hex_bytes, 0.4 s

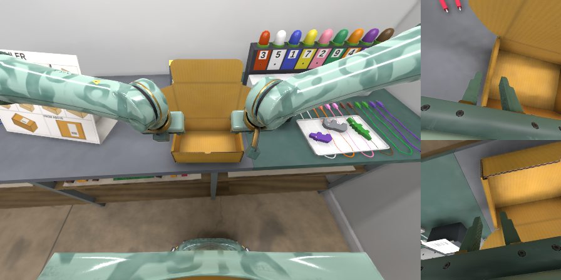R 107 359 295, -1 90 44, -100 1 -5, 32. L -123 358 289, 0 90 44, 100 0 2, 32. Base. Head 0 54. Camera 469, 0 81 58, 100 0 0

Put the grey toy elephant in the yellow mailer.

7C169A8287D58707165A07E17BC7D77C47CA8F1ACF800800800800800
